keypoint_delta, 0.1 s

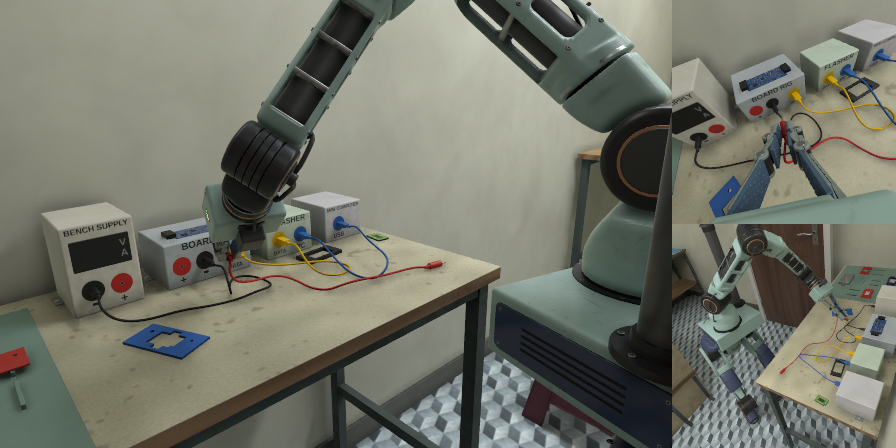R -182 247 713, -34 61 71, 90 -1 44, 11. Camera 340, -1 28 96, 100 4 0

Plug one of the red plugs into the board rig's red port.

R473516517485500486462501481
